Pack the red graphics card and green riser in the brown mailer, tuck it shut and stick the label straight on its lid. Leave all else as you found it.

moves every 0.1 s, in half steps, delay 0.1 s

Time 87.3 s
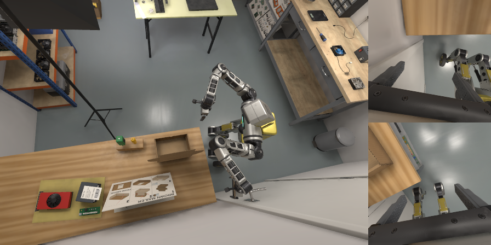C569 R573799380500600500505500600110e599754447 L621805247500600500505500600110e585753310

hold
R500494500 L500494500
R500480500e500482500 L500480500e500482500
R500466500e500464500 L500466500e500464500
R500462500e500458500 L500462500e500458500
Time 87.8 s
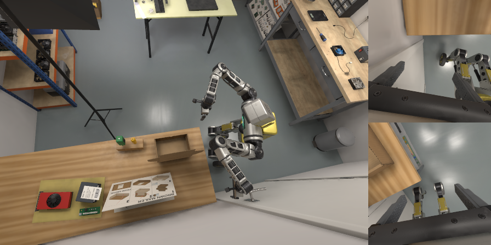C569 R573796380500600500505500600110e599752447 L621802247500600500505500600110e586751310

R500468500e500464500 L500468500e499466498
R500480500e500480500 L500480500e499480498
hold
hold
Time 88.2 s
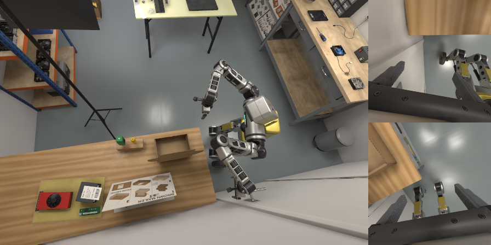C569 R573790380500600500505500600110e599745447 L621796247500600500505500600110e585744310

hold
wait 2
B499500497
B496500490
B492500480
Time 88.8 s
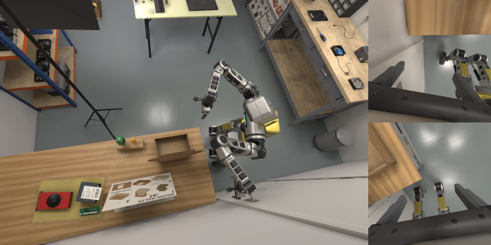C569 R573790380500600500505500600110e600745447 L621796247500600500505500600110e585744310

R501500502 B488500470
B484501460
R501500502 L498500501 B480501452
B477501444
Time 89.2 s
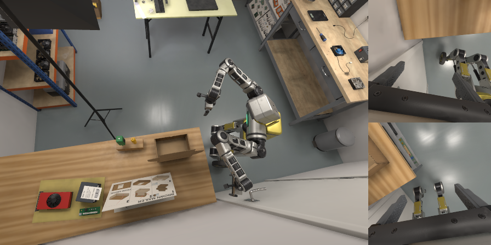C569 R581791389500600500514500599110e613745453 L616796252500600500514500599110e587744317

B475501438
B473502432
L500500500 B471502427
B470502424
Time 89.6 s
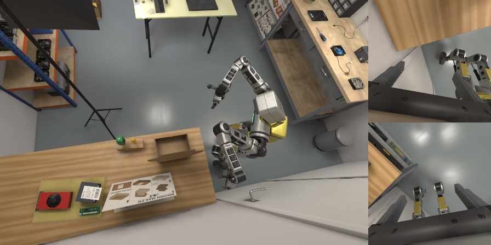C569 R600791404500600500532500595110e643745460 L609796262500600500532500595110e592744332

R501500502 B469502422
B468502422
L500500500 B468502422
B470503424
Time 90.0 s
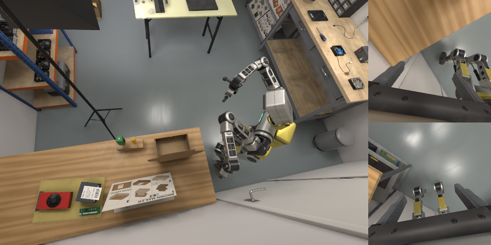C569 R627791417500600500554500584110e682745462 L602796278500600500554500584110e602745350

B471503427
B473502432
B475501437
B478501444
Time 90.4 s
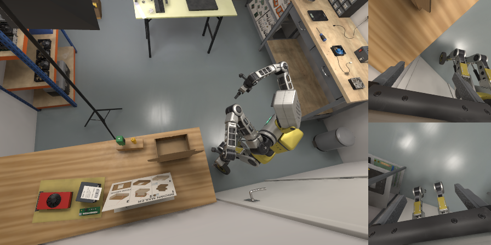C569 R654791423500600500571500570110e719745455 L599796293500600500571500570110e615745363

L499500498 B481501452
R499500498 B484501460
B487500469
R497500499 L500500500 B491500479
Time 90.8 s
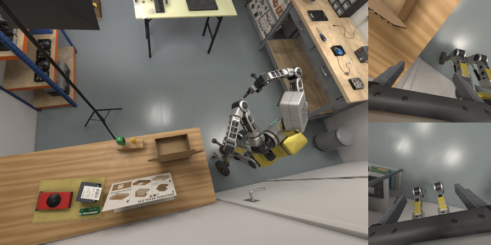C569 R674791424500600500581500558110e742745445 L599796304500600500581500558110e626744371

B496500489
L499502498
hold
hold
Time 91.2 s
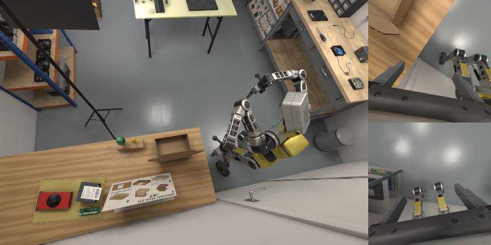C569 R678791423500600500583500555110e748745442 L599796306500600500584500555110e629744372

hold
R505494475482510502500 L474484469482504505497
R510486450463522503500 L447464439461510510495
R513472433451528502500 L426442422445514511500
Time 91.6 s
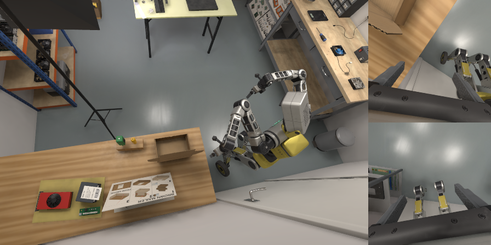C569 R679790421499600495585503553110e748746442 L597795304498600494584504554107e628745372

R513458423442532500500 L414424416434516513497
R511446423437536496500 L411406422431518513500
R508434427436536495500e529516504 L410394435430520511497
R505422432436534495500e531514503 L412384451429520512500
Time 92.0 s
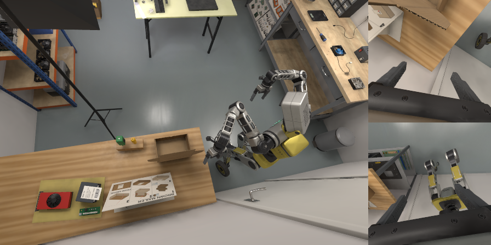C569 R681781406493589456595520525110e754750444 L579779286487587452588533535102e623754371

R501414437435534493500e528516503 L416376465429520512497
R494406444434534491500e526516502 L419368484430520511500
R488400453434534489500e520512501 L422366499430518511500
R480396463436532488500e517510500 L426364516430518511500
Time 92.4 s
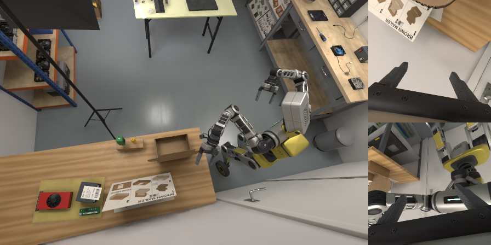C569 R682763392480560422598518489110e760753444 L561752278471549418587549499096e618763369

R474394472436532488500e514508500 L432364531429518509495
R466394482437534485500 L438366547429518509500
R458398492437534482500 L444368560430518511497
R452404504436532480500 L452370571429516512500
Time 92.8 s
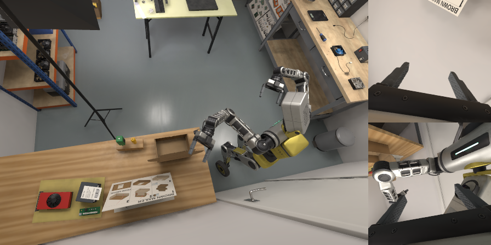C569 R676740385463522410592496461110e763754444 L546722285458500409581544462091e613770365

R447410514438532479500 L459374583429516512500
R439418524439534478500 L470378595429516512500
R436428531441534477500 L480382603427514513495
R434442542440534475500e493482497 L492388609424512515500
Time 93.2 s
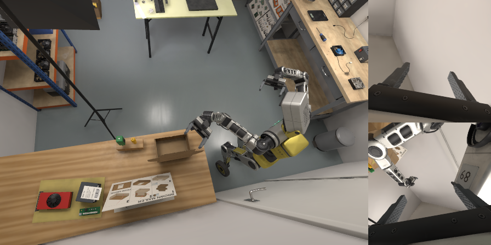C569 R664720388442489419577460450110e762754444 L537694303450452428572523435088e607776359

R431454549440534475500 L503392616423512518497
R432468553443534473500 L520398622421512519500
R433480558443534473500 L538406624418508522497
R436494562445536472500 L558418622414506527500
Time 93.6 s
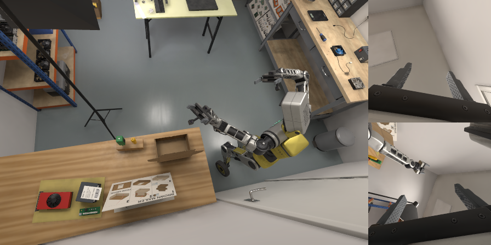C569 R650709398421472446554426460110e759750444 L537670328454416472565490425080e600778348

R437506564445536472500 L574434621411504529500
R442518564447536471500 L592458614411500529500
R447530565447536471500 L602482605409496530495e473444366
R454540565447536471500 L610510592407492534500
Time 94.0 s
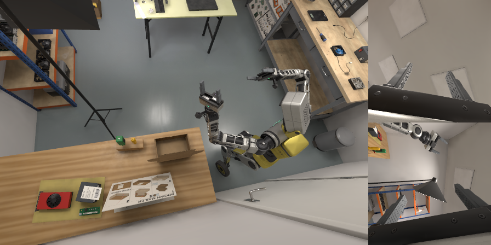C569 R636710412405475481528405485110e755743442 L552656354472409532570458441077e590773323

R458552560447536468500 L617538578405490538497
R465562555447538468500 L614572561405488538500
R471568551447538468500 L603598546405486538497
R480576542449538467500 L587622528406486537500
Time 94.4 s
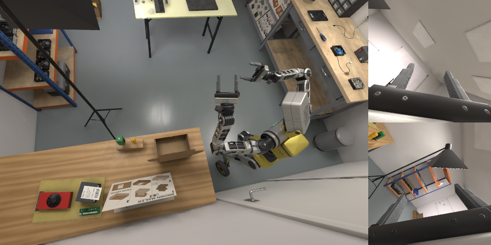C569 R627721425401497514506403522110e749737439 L575664372486446583585450482069e589762304

R488580532449538467500 L573636511411488536500
R496584522449538467500 L558644500416490533500
R502588511450538466500 L548650492418494529495
R511588498451538463500e454486478 L539652486421500527500
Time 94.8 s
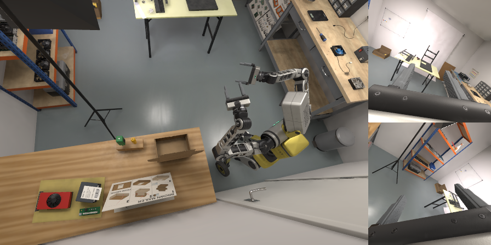C569 R624738433412531535495419558110e740733436 L591693375483505598595475518066e590757297

R514586485451538463500e453488476 L535650481425506524497
R520582472451536463500e450494476 L537648480422512521500
R525578459452536460500 L540648480421520519497e498498508
R532572444452534458500 L544644483422530517500e498496508
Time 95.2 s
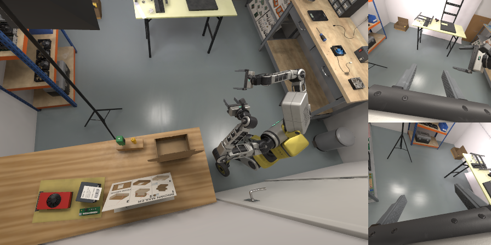C569 R627758430437567538497448585110e730731431 L600726371480555581598506520058e591757295

R536564432452532458500 L546642479423536511500e500492510
R540554423453532455500 L552638477421544505500e498488516
R542544416456530453500 L554632473420550499495e500478524
R540530420463522455500 L546610469431544494500e501476523
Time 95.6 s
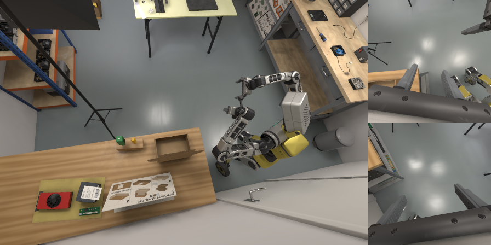C569 R635772415472594520509482598110e718733426 L610758367490591540597518485055e591755297

R535518430470516462500 L535584469444534492500e501482519
R521508459483510478500 L520548479467520494500e500490514
R507502488 Le501496504
R502500499
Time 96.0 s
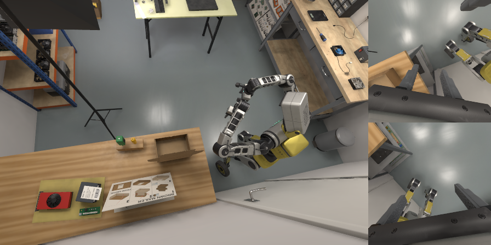C569 R642776401500600501520500598110e710735421 L618776361499600501590501455050e591751301

L500500500
hold
B504500500
B511500500
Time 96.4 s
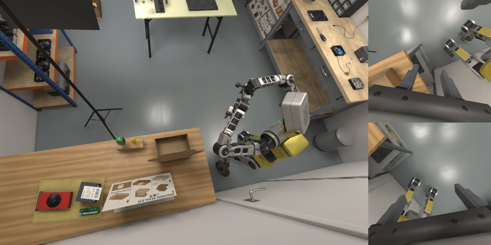C569 R643776401500600500520500598110e710735421 L618777361500600500589500455050e591751301

B519500500
B528500499
B535500499
B542500499
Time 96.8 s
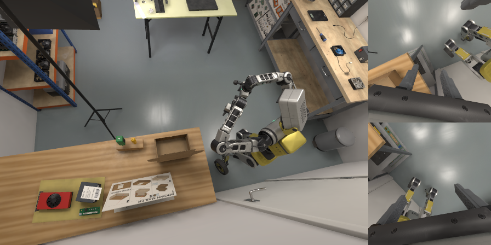C569 R638776407500600501520499598110e706735428 L614776367500600501589501455050e586751308

B549500499
B554500499
B559500498
B563500498
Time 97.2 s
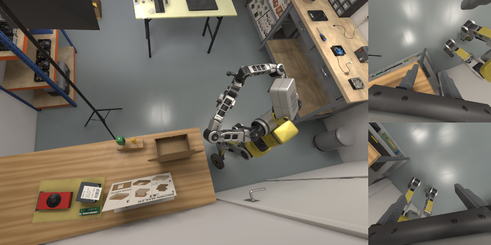C569 R627776425500600500521500598110e695735445 L602777385500600501589500455050e575751325

B566500499
B568500499
B569500498
B569500498
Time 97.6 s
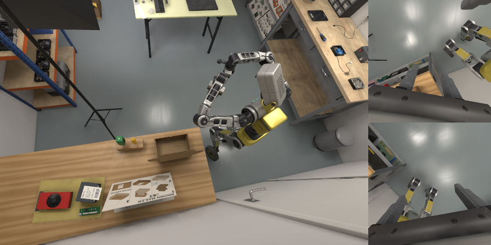C569 R611776450500600500521500598110e680735469 L587777410500600501589500455050e559751350

B569500498
B567500498
B564500499
B560500499
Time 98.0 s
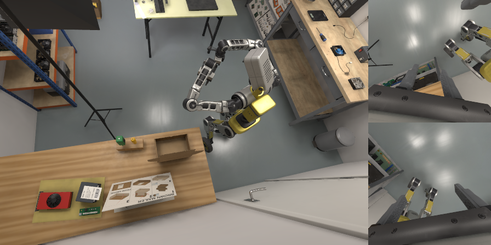C569 R595776476500600500522500598110e664735495 L570777437500600500589500454050e542751377

B555499499
B550499498
B544500499
B537500499
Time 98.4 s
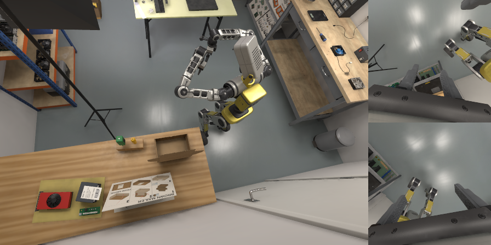C569 R582776498500600500522500598110e651735516 L557777458500600500589500454050e529751398

B530500499
B522500499
B514500500
hold
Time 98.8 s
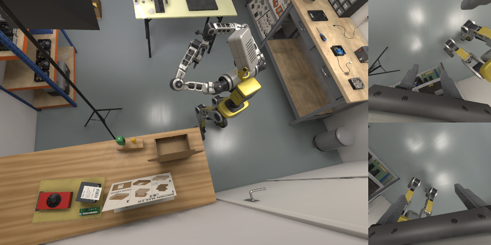C569 R575776510500600500522500597110e644735528 L550777470500600500589500453050e521751411

B503500502
B505500506
B510500512
B515501517
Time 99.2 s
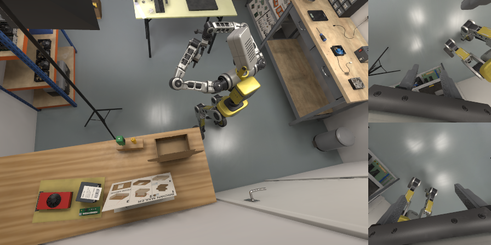C569 R574776511500600500522500598110e642735530 L549776471500600501589500454050e520751411

B519501522
R497502499 B523500526
B527500531
L500500500 B531501536
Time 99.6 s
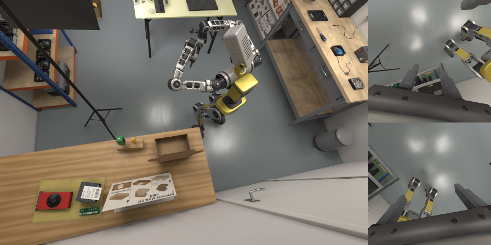C569 R564776512500600500515500599110e631735536 L542777471500600501592500460050e518751410

B534502541
B538502545
B541502549
B545502553
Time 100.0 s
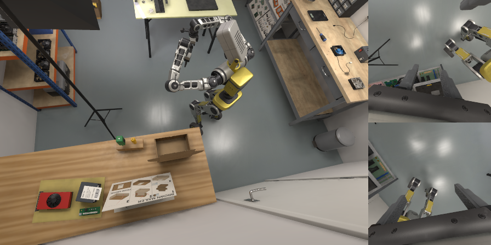C569 R547776514500600500503500600110e610735545 L530776470500600501596500472050e513751406

L499500498 B548502557
R499500498 B551503560
B554503564
R499500498500498500500 L499500498499500498500 B557503567
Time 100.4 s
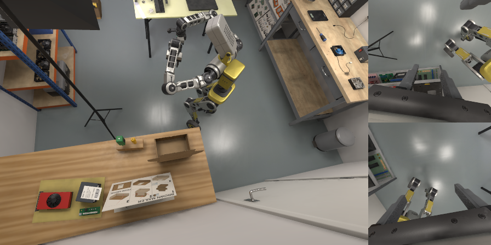C569 R523776512500600500486500599110e580735554 L514776466500600500599500489050e508751400

B560504570
B562504573
B564505575
B565505577
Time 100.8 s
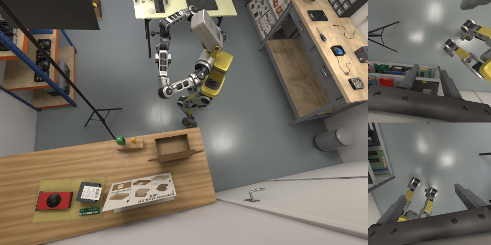C569 R493776504500600500464500593110e540735558 L494776457500600500599500510050e503751392

B567505580
B568505582
B570505583
B571505583
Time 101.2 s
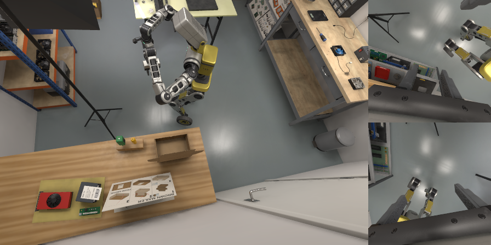C569 R463776488500600500442500582110e495735551 L475776443500600500594500534050e500751382

B571506584
B572506585
B572506585
B572505585
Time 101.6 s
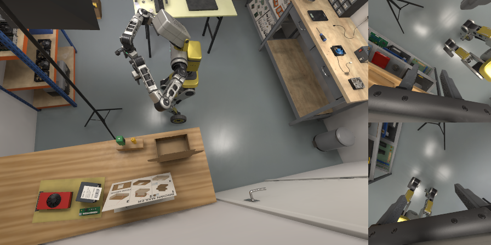C569 R436776463500600500423500564110e451735532 L460776423500600500582500557050e499751370

B571505585
B571505584
B570506583
B569506581
